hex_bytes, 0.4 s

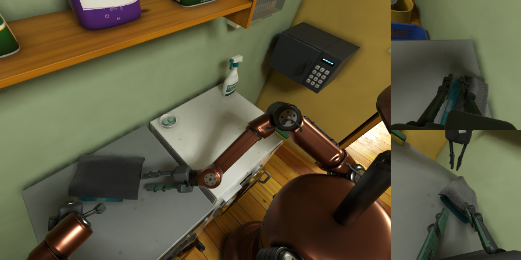R -139 773 300, -94 35 2, -29 -82 49, 47. L -408 748 182, -52 76 39, -7 -50 86, 19. Camera 842, 5 80 60, 100 -7 0

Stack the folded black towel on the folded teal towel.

7C082D8357EC84148BB4478375985C67782A6DDEF5
